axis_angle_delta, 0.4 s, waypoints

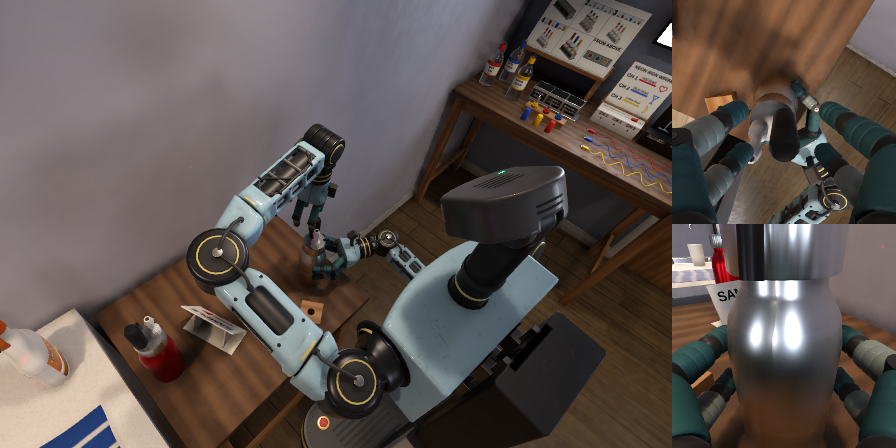R 415 23 93, 37 93 -8, 93 -37 1, 66, tips 19 -41 131, 19 42 131, -19 42 131, -19 -42 131. L 444 27 266, 6 4 -100, 58 -82 0, 50, tips 18 33 132, 19 -33 131, -19 -33 131, -19 33 131. Base. Camera 1 401 951, 43 -46 -77, -63 -77 11

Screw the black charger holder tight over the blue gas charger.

right position: 0.0 0.0 -0.2; rotation: -0.32 0.94 0.13 0.4; gripper: 5.2; thumb: 0.0 2.6 -0.4; index: -0.1 -3.8 -1.0; middle: -0.1 -3.9 -0.9; ring: -0.1 3.7 -1.0
left position: -1.0 0.7 0.5; rotation: 0.01 0.00 1.00 42.3; gripper: 4.8; thumb: 0.0 -0.1 0.0; index: 0.0 0.1 0.0; middle: 0.0 0.1 0.0; ring: 0.0 0.0 0.0
base: 0.0 0.0 0.0
